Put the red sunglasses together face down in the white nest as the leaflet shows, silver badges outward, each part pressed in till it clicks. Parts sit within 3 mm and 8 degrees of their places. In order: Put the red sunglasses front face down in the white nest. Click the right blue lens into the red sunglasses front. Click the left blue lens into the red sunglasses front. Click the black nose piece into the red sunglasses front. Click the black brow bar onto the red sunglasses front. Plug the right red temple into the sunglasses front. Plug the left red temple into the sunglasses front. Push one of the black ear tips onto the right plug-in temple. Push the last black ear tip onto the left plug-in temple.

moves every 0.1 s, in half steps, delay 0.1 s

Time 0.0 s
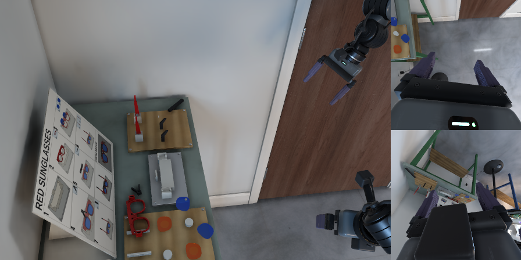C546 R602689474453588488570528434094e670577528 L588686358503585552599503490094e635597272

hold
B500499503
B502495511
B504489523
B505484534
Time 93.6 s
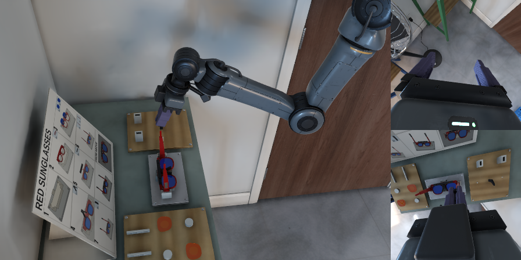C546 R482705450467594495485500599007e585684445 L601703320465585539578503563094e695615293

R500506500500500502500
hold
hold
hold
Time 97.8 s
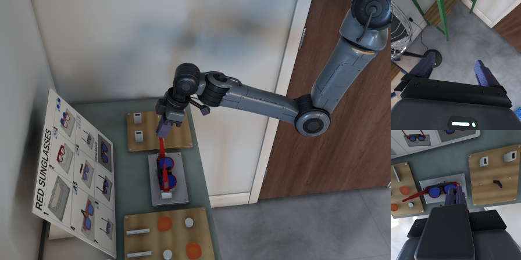C546 R482715450466594495485500599007e588685445 L601703320465585539578503563094e695615293

hold
hold
hold
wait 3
R502500500502500498500e496506503 L500506500e500506500
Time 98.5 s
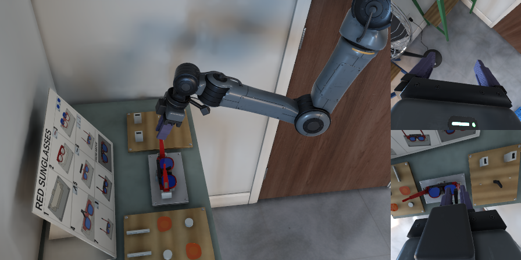C546 R482715450465594495485500599022e588685445 L601703320465585539578503563094e695615293

Re494514503 L500516500e500516500
R500498502e492522501 L500524500e500524500
Re490528499 L500530500e500530500
Re490532499 L500532500e500534500
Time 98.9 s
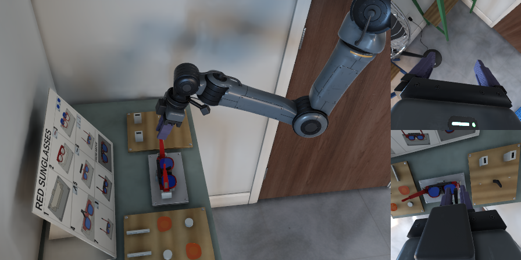C546 R482715450466594496485499599022e587690445 L601707320465585539578503563094e695620293

Re490532499 L500532500e500534500
Re490528501 L500530500e500530500
R500502500e492522501 L500524500e500524500
Re494514501 L500516500e500516500
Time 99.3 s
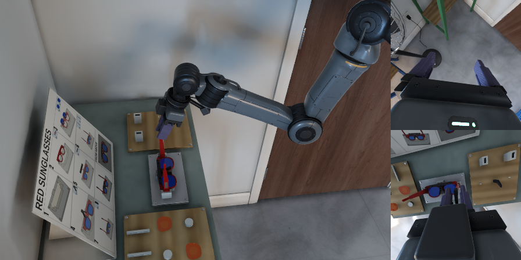C546 R482715450466594496485499599022e585696445 L601714320465585539578503563094e695627293

hold
hold
hold
hold
hold
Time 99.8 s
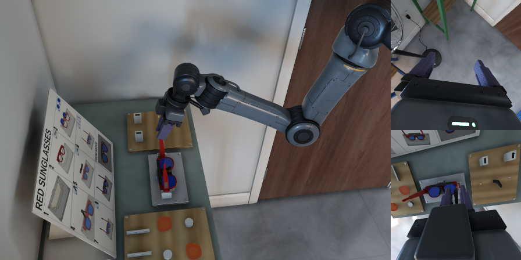C546 R482715450466594496485499599022e584697445 L601716320465585539578503563094e695627293

R500496500 L500496500
R500484500e500484500 L500484500e500484500
R498466500e500466500 L500466500e500466500
R498454500e498456500 L498454498e500456500
R500448500e498458500 L500450500e502454500
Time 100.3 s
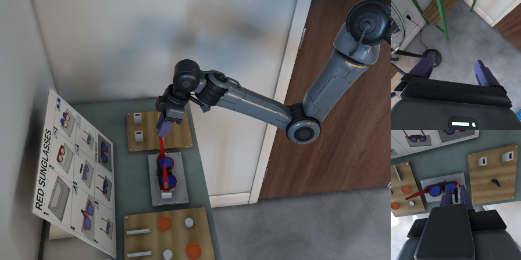C546 R482709450466594496485499599022e584690445 L601710320465585539578503563094e695621293

R500454500e498460500 L500454500e502456500
R500460500e500460500 L500460500e500460500
R500462500e502460500 L500462500e500460500
R500468500e504460499 L500468500e498464500
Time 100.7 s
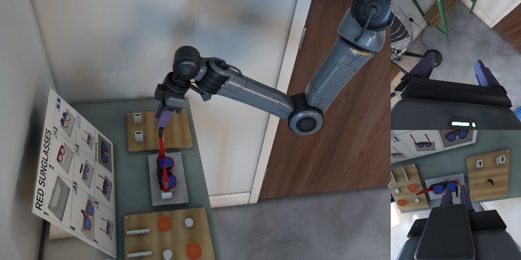C546 R482700450466594496485499599022e584684445 L601701320465585539578503563094e695614293

Re506474499 L500484500e498478500
hold
hold
R500498500
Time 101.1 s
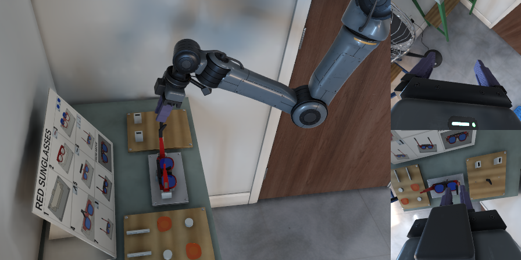C546 R482696450466594496485499599022e584678445 L601697320465585539578503563094e695609293

hold
R500498500 L500500500
R499500518
R494500541
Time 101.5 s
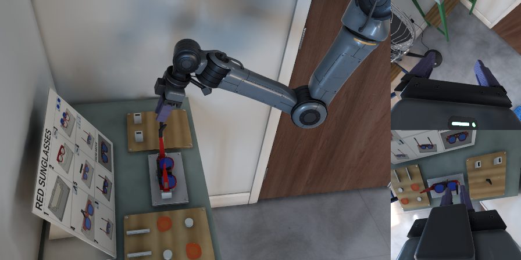C546 R482696450466594496485499599022e584678445 L601697320465585539578503563094e695609293

R491498566498500500500
R490500582
R489512589
R488524587500500500500
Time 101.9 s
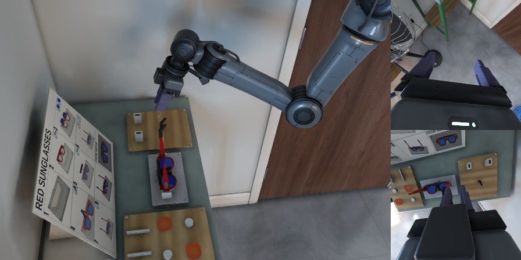C546 R480696463466594495485500599022e581677444 L601697320465585539578503563094e695609293

R491548574
R494570555
R498584541
R497590533
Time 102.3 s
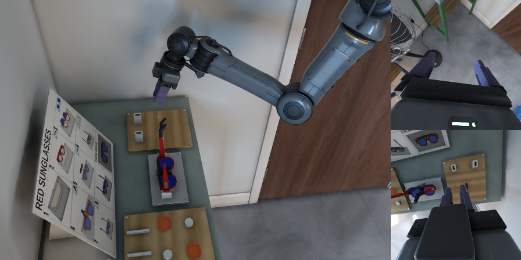C546 R478709481467594494484501599022e577675447 L601697320465585539578503563094e695609293

R496584529
R498576525
R499558518
R500538512
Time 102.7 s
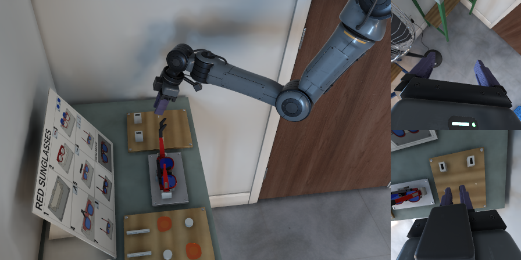C546 R477725486467594494484501599022e577675449 L601697320465585539578503563094e695609293

R499520506
hold
R500500500
hold
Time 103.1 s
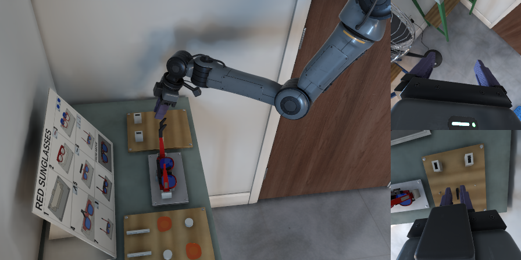C546 R477730488466594495485500599022e576675450 L601697320465585539578503563094e695609293

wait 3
R508520501
R514540502
R512550502
R504548501
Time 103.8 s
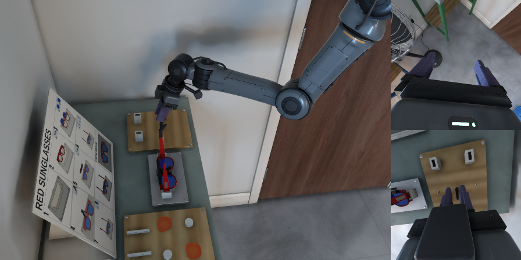C546 R479735488467594495484500599022e578676450 L601697320465585539578503563094e695609293

R500538500
R500530500
R500516500
R500504502
